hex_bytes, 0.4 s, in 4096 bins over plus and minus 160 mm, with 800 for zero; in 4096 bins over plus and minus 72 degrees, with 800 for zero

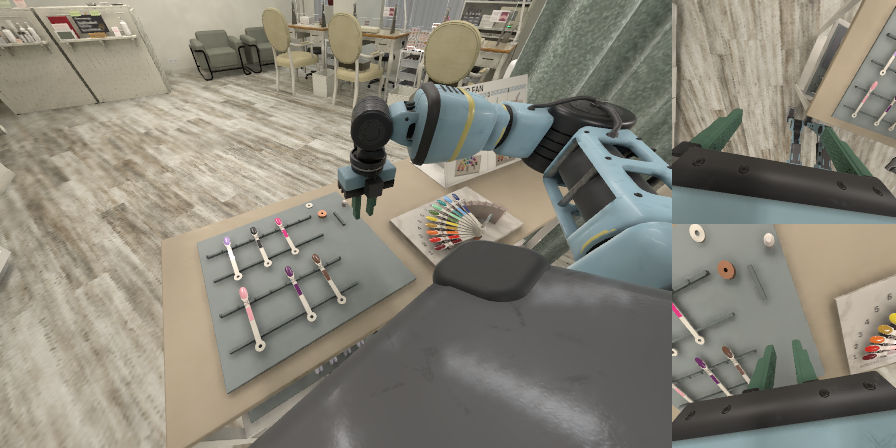R 65 372 388, 2 100 -1, 94 -2 35, 24. L -403 185 -25, 0 100 0, 79 0 61, 110. Base. Head -37 47. Camera 486, 0 73 68, 100 0 0

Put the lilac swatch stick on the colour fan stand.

8C336B8247EF8067B8C89800800800800800800000800800800800800
